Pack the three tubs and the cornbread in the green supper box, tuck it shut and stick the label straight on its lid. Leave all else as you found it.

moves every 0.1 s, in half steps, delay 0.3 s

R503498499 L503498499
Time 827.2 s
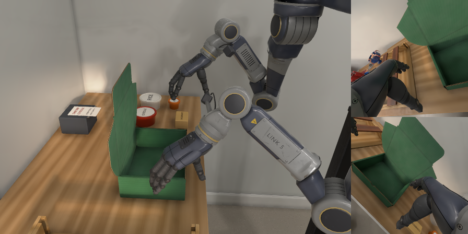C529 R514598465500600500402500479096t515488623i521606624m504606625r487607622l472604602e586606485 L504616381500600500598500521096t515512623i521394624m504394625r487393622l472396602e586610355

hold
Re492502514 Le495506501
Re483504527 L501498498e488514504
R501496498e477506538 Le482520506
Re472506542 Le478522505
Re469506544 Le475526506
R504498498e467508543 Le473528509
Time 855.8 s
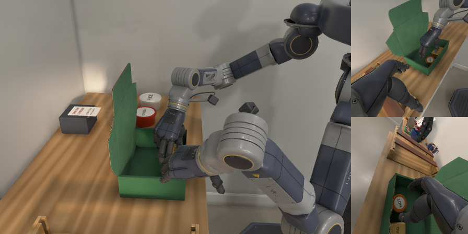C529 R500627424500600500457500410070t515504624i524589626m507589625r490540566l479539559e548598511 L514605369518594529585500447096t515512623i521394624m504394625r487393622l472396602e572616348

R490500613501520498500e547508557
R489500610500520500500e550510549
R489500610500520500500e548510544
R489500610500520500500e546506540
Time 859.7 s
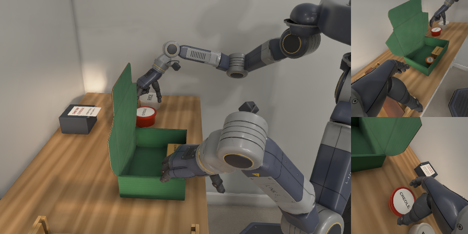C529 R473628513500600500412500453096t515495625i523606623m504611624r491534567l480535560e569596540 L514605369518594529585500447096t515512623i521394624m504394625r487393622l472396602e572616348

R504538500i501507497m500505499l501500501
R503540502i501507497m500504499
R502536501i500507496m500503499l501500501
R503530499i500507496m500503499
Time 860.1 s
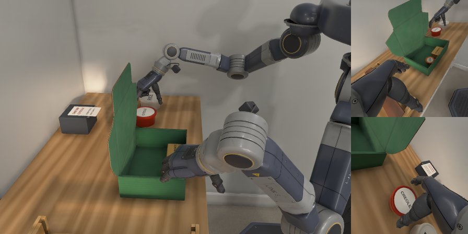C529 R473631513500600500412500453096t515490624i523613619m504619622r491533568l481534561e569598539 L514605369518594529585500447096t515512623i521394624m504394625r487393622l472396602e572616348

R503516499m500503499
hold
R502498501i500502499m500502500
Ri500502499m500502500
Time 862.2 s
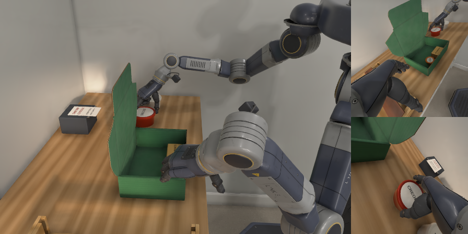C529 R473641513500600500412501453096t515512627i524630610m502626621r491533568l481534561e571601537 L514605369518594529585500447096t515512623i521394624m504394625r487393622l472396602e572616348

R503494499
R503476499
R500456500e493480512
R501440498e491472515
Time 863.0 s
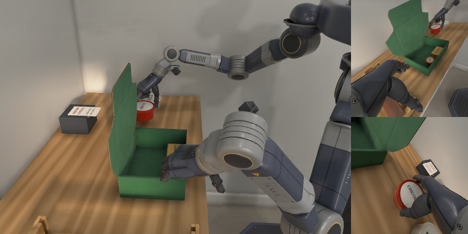C529 R473631513500600500412501453096t516513627i524630610m503627621r491533568l481534561e570598539 L514605369518594529585500447096t515512623i521394624m504394625r487393622l472396602e572616348

R562468432500474500500e510504506
R565480425500472500500e511508502
R553482420498470499500e497504493
R524488411498472499500e473496483
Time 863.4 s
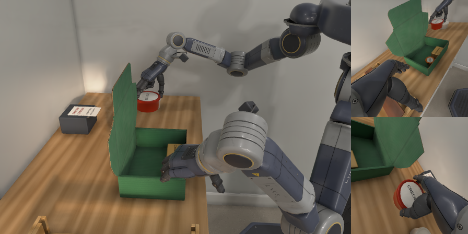C529 R481618503500600500417500444096t516513627i524630610m503627621r491533568l481534561e569595541 L514605369518594529585500447096t515512623i521394624m504394625r487393622l472396602e572616348

R496494402500476500500e451490473
R486498400500484500500e446488465
R490498400e452492464
R493498400499498502500e454492460
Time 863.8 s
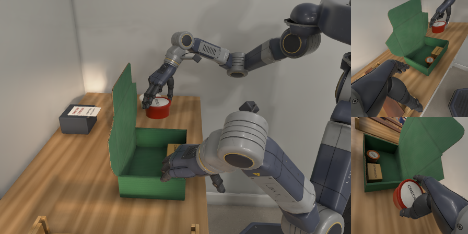C529 R490615488500600500430500429096t516513627i524630610m503627621r491533568l481534561e569596540 L514605369518594529585500447096t515512623i521394624m504394625r487393622l472396602e572616348

R495498401e454492456
R493498400e455490451
R493500400e455488447
R493498400e455486442
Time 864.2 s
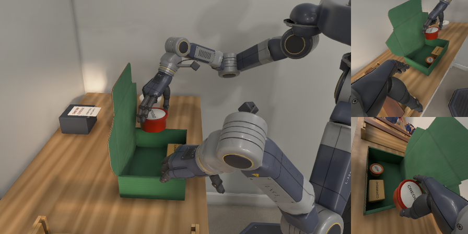C529 R487615465500600501435501424096t516513627i524630610m503627621r491533568l481534561e557593532 L514605369518594529585500447096t515512623i521394624m504394625r487393622l472396602e572616348

R494498403e459486440
R495504413e465488441
R495512424e476494448
R496524446e487504459
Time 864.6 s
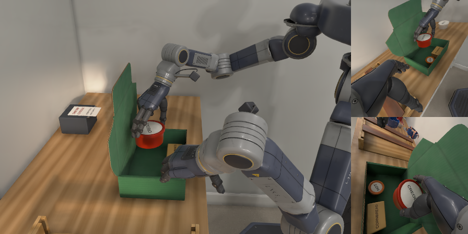C529 R485616440500600501435501424096t516513627i524630610m503627621r491533568l481534561e547590520 L514605369518594529585500447096t515512623i521394624m504394625r487393622l472396602e572616348

R496532467e497510475
R499522486
R501506498
hold
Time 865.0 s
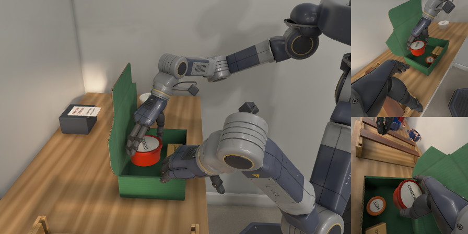C529 R484620425500600501435501424096t516513627i524630610m503627621r491533568l481534561e542589508 L514605369518594529585500447096t515512623i521394624m504394625r487393622l472396602e572616348

hold
hold
hold
hold
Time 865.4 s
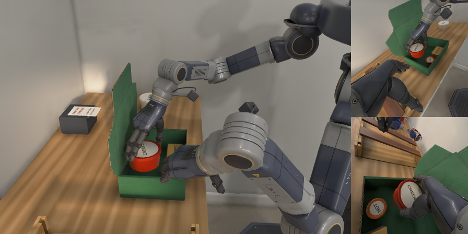C529 R484623423500600500435500424096t516513627i524630610m503627621r491533568l481534561e542590507 L514605369518594529585500447096t515512623i521394624m504394625r487393622l472396602e572616348

R502496504
hold
hold
hold
R503516502
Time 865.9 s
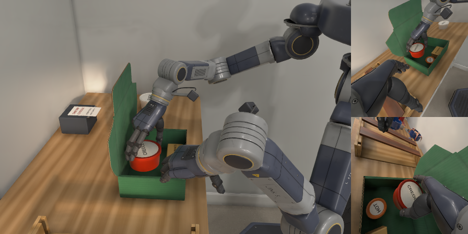C529 R484623424500600500435500424096t516513627i524630610m503627621r491533568l481534561e542590507 L514605369518594529585500447096t515512623i521394624m504394625r487393622l472396602e572616348

R503538502
R503548502
R503546502
R502542504
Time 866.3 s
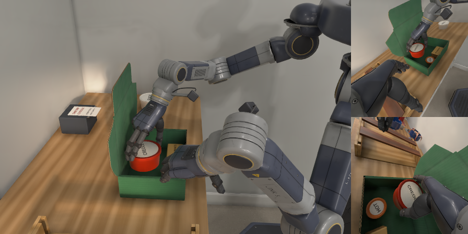C529 R484624424500600500435500424096t516513627i524630610m503627621r491533568l481534561e542591507 L514605369518594529585500447096t515512623i521394624m504394625r487393622l472396602e572616348

R502538504
R503528502
R503520502e502502501
R502508501
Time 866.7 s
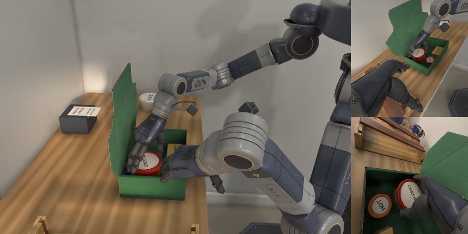C529 R484635424500600500435500424096t516513627i524630610m503627621r491533568l481534561e546596506 L514605369518594529585500447096t515512623i521394624m504394625r487393622l472396602e572616348

hold
hold
Rt493497498m500504498
Rt493493498m500506497
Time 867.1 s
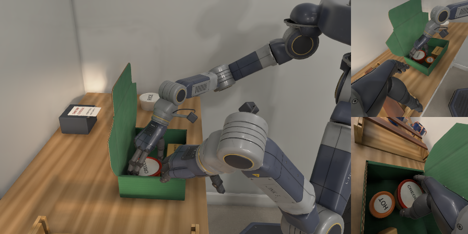C529 R484640424500600500435500424096t516513627i524630610m503627621r491533568l481534561e546598506 L514605369518594529585500447096t515512623i521394624m504394625r487393622l472396602e572616348

Rt493486498m500506497
Rt500482498
R503500502t504484498m501499501
Rt506491499
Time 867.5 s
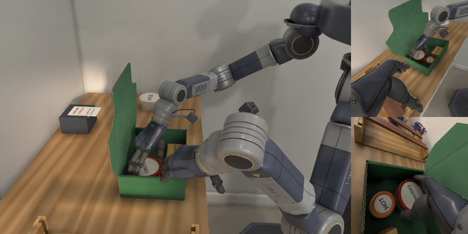C529 R484640424500600500435500424096t513511626i524630610m503629620r491533568l481534561e546598506 L514605369518594529585500447096t515512623i521394624m504394625r487393622l472396602e572616348

Rt504495500m501497502
R502498501t502497500
Rt501498499m500499500
Rt500497499
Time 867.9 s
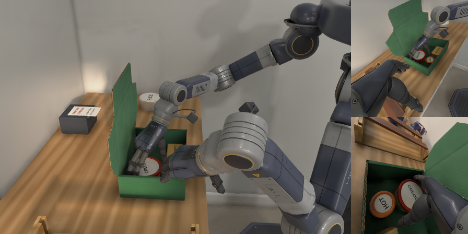C529 R484640424500600500435500424096t513491624i524630610m504632618r491533568l481534561e547598507 L514605369518594529585500447096t515512623i521394624m504394625r487393622l472396602e572616348

Rt500498500
hold
hold
R502478501
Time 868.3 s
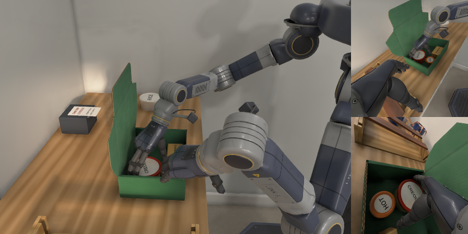C529 R484640424500600500435500424096t515489623i524630610m504630619r491533568l481534561e547598507 L514605369518594529585500447096t515512623i521394624m504394625r487393622l472396602e572616348

R502456501
R502440501
R504436509t500501500
R507440539500502500500
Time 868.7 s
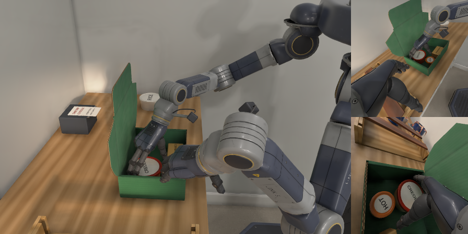C529 R484639424500600500435500424096t515487623i524630610m504630619r491533568l481534561e546597507 L514605369518594529585500447096t515512623i521394624m504394625r487393622l472396602e572616348

R511454574500506500500e514492553
R515474598498506499500t500501501e532504566
R516492608499506497500e544514566
R517500611501508498500e551518562
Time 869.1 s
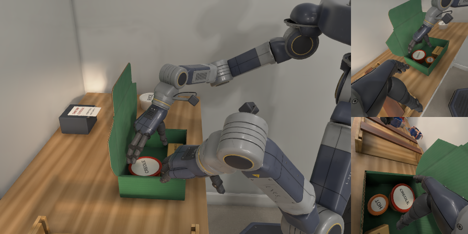C529 R484626427500600500435500424096t515488623i524630610m504630619r491533568l481534561e545593510 L514605369518594529585500447096t515512623i521394624m504394625r487393622l472396602e572616348

R517500611500508500500e554516558
R515498610500506500500
R515500610501506498500
R514500612501508498500
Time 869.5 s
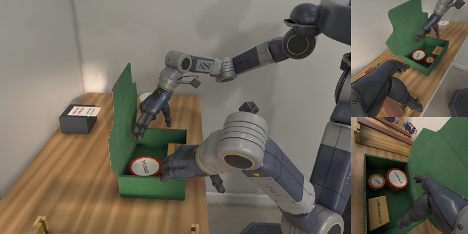C529 R487623451500600500431500428096t515489623i524630610m504630619r491533568l481534561e554596525 L514605369518594529585500447096t515512623i521394624m504394625r487393622l472396602e572616348

R511500609500508500500e550504537
R500504608502506501500e541496532
R488506608503506499500
R481506608501508498500
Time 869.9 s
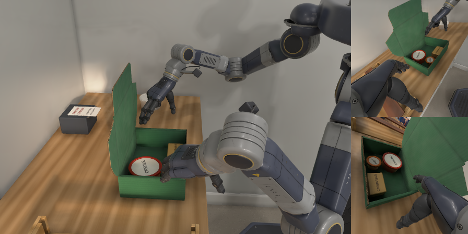C529 R489623472500600500427500431096t515489623i524630610m504630619r491533568l481534561e567599535 L514605369518594529585500447096t515512623i521394624m504394625r487393622l472396602e572616348

R478508609500508500500
R481508608500508500500
R481508608500508500500e501480517
R479506607500508500500e497474517
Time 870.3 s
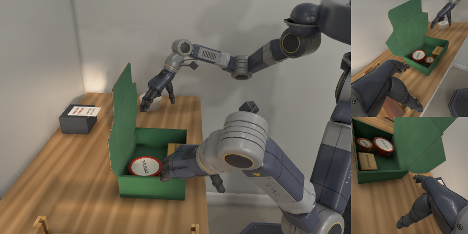C529 R487624499500600500423500436096t515489623i524630610m504630619r491533568l481534561e574599541 L514605369518594529585500447096t515512623i521394624m504394625r487393622l472396602e572616348

R479506607502508501500e488474512
R479508607502506501500e481472507
R480508602500506500500e475466506
R483506586500506500500
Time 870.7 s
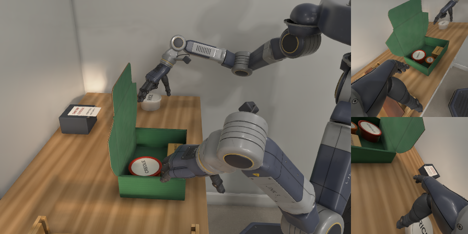C529 R483626521500600499420500440096t515489623i524630610m504630619r491533568l481534561e575595545 L514605369518594529585500447096t515512623i521394624m504394625r487393622l472396602e572616348

R488504565502506501500
R495500535
R500498512
hold
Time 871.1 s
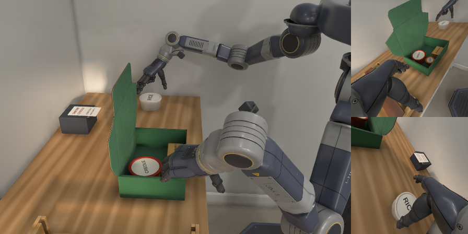C529 R477628544501600499417500444096t515489623i524630610m504630619r491533568l481534561e571588546 L514605369518594529585500447096t515512623i521394624m504394625r487393622l472396602e572616348

hold
hold
hold
R502500497
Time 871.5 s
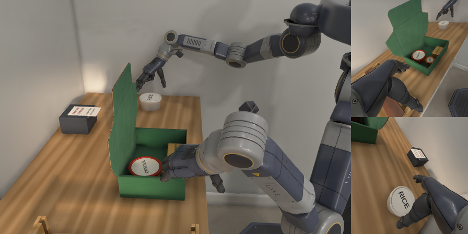C529 R476628551500600500416500446096t515489623i524630610m504630619r491533568l481534561e569587546 L514605369518594529585500447096t515512623i521394624m504394625r487393622l472396602e572616348

hold
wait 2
R504514498
R504532498
R503540499
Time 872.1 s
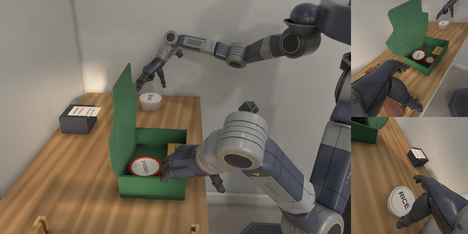C529 R476628550500600500416500446096t515489623i524630610m504630619r491533568l481534561e569587546 L514605369518594529585500447096t515512623i521394624m504394625r487393622l472396602e572616348

R503538499
R503534499
R503528499
R503516499
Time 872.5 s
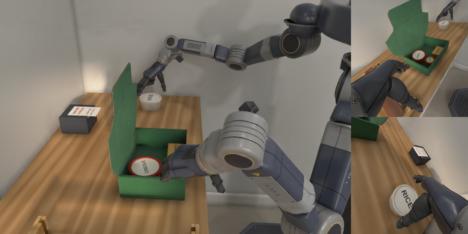C529 R476634550500600500416500446096t515489623i524630610m504630619r491533568l481534561e569589545 L514605369518594529585500447096t515512623i521394624m504394625r487393622l472396602e572616348

hold
hold
hold
hold
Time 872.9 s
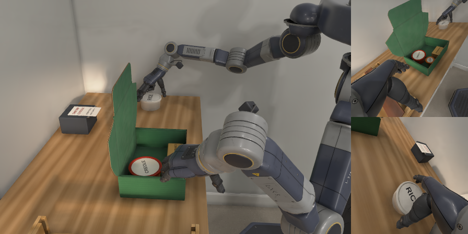C529 R476640550500600500416500446096t515489623i524630610m504630619r491533568l481534561e569592543 L514605369518594529585500447096t515512623i521394624m504394625r487393622l472396602e572616348

Rt499506501m500492504
Rt498512502
Rt497520503m500492504
Rt499519502m500494502
Rt501518501
Rt501519500m500495502
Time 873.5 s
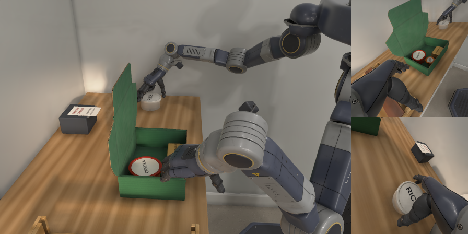C529 R476641550500600500416500446096t514495624i524630610m504624622r491533568l481534561e569592543 L514605369518594529585500447096t515512623i521394624m504394625r487393622l472396602e572616348

Rt502519499m500493502
R503498499t502519499m500492503
Rt502519498
Rt502519498
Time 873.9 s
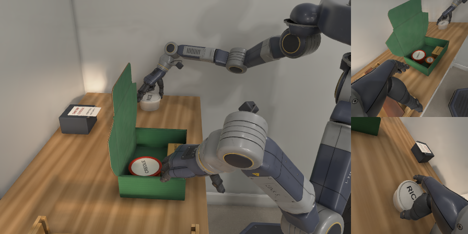C529 R476641550500600500416500446096t513509626i524630610m504623622r491533568l481534561e569592543 L514605369518594529585500447096t515512623i521394624m504394625r487393622l472396602e572616348

Rt502519498
hold
hold
hold
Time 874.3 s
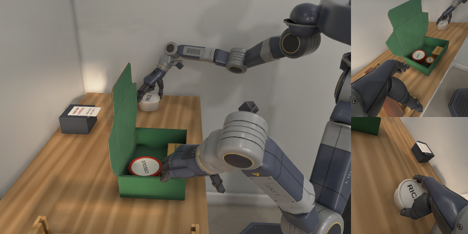C529 R476641551500600500416500446096t516516626i524630610m503628620r491533568l481534561e569592543 L514605369518594529585500447096t515512623i521394624m504394625r487393622l472396602e572616348

R501496498
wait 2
R503472499
R503448499
R502432497
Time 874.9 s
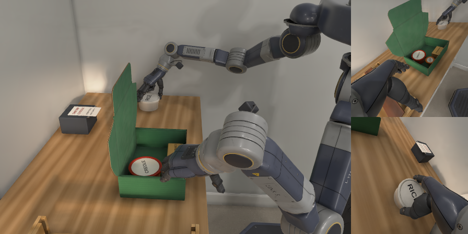C529 R476641550500600500416500446096t517517626i524630610m503629619r491533568l481534561e569592543 L514605369518594529585500447096t515512623i521394624m504394625r487393622l472396602e572616348

R505424489e501472517
R515424467500498500500e515482518
R531434446500494500500e524498515
R544456424500492500500e533518508
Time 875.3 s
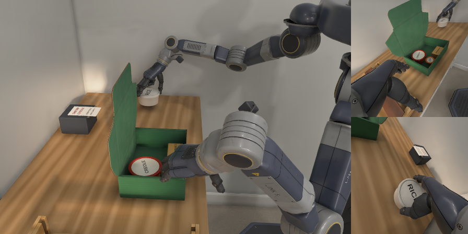C529 R476632550500600500416500446096t517517626i524630610m503629619r491533568l481534561e570589545 L514605370518594529585500447096t515512623i521394624m504394625r487393622l472396602e572616348

R553476413500492500500e538530502
R556484408498490499500e534532497
R555484405497488501500e528528496
R551486405499490502500e520524494
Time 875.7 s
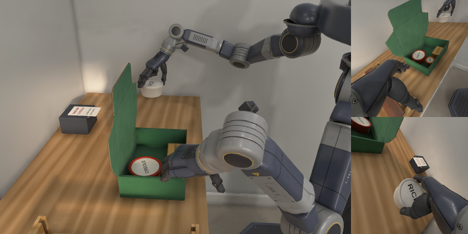C529 R481619542500600501417500444096t517517626i524630610m503629619r491533568l481534561e575589548 L514605369518594529585500447096t515512623i521394624m504394625r487393622l472396602e572616348

R541486401500490500500e506518490
R513490398498490499500e478506486
R485496397498488499500e453498481
R472496396500488500500e440492475
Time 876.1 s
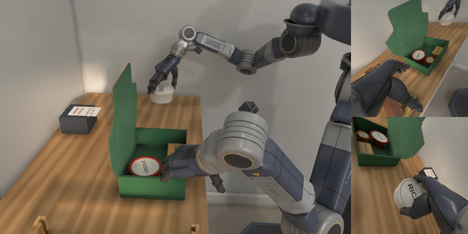C529 R494616519500600500422500437096t517517626i524630610m503629619r491533568l481534561e582595548 L514605369518594529585500447096t515512623i521394624m504394625r487393622l472396602e572616348

R467496396500490500500e438490472
R472498396499492502500e440488468
R476498397499494502500e442490465
R485500395e445492460
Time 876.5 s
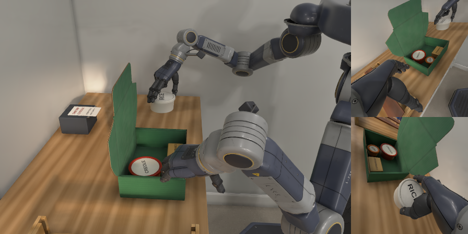C529 R494615499500600500427500431096t518517626i524630610m503629619r491533568l481534561e574595544 L514605369518594529585500447096t515512623i521394624m504394625r487393622l472396602e572616348

R489502395e449494457
R492506402e456496457
R494512414e462498458
R494526438
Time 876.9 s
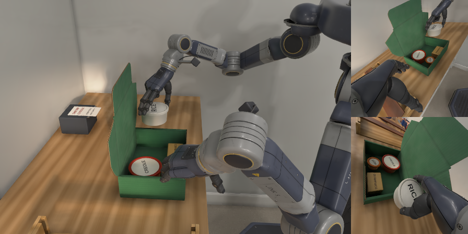C529 R488615476501600500431501428096t518517626i524630610m503629619r491533568l481534561e561593536 L514605369518594529585500447096t515512623i521394624m504394625r487393622l472396602e572616348

R495534462
R499522483
hold
hold
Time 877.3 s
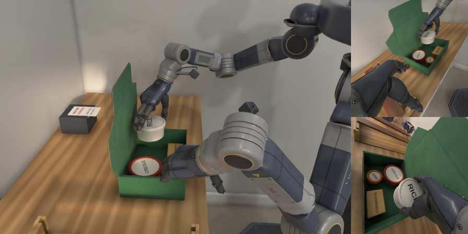C529 R486619454501600501431501428096t518517626i524630610m503629619r491533568l481534561e553593527 L514605369518594529585500447096t515512623i521394624m504394625r487393622l472396602e572616348

hold
R502498501
R502502501
R504518505
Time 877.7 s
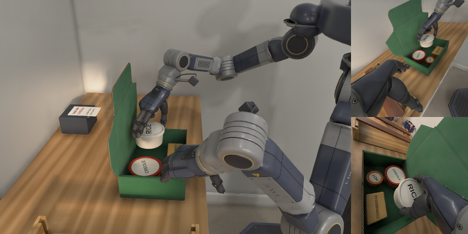C529 R485622451500600500431500428096t518517626i524630610m503629619r491533568l481534561e553594525 L514605369518594529585500447096t515512623i521394624m504394625r487393622l472396602e572616348

R509536508
R508546507
R503546502
R502544501
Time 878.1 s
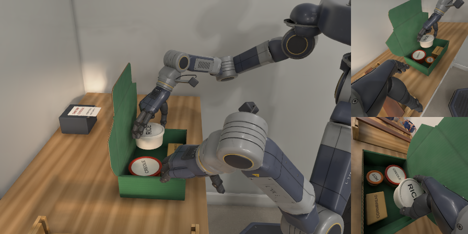C529 R486624452500600500431500428096t518517626i524630610m503629619r491533568l481534561e554595525 L514605369518594529585500447096t515512623i521394624m504394625r487393622l472396602e572616348

R503538499e508512498
R503528499e507506500
R502520501
hold
